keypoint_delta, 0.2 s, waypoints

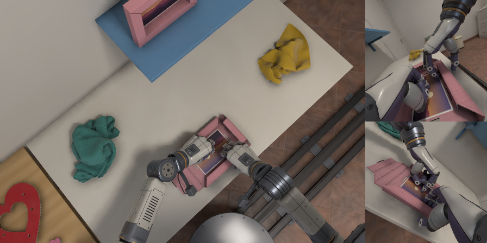R 166 1013 116, -5 100 7, -65 -8 75, 42, tips 15 18 124, 21 75 125, 4 76 126, -12 76 122, -27 78 109. L 97 1022 146, 42 91 7, -65 35 -67, 0, tips 21 -44 80, 17 -51 125, 6 -44 74, -10 -40 66, -23 -39 60. Base. Camera 1816, 0 97 24, 100 0 0

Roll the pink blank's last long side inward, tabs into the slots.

R499503502501499499500499499t500500500i500500500m500499500r500500500l500500500 L500515499497501496497502497t500500500i500503499m500500500r500500500l500500501 B500500500
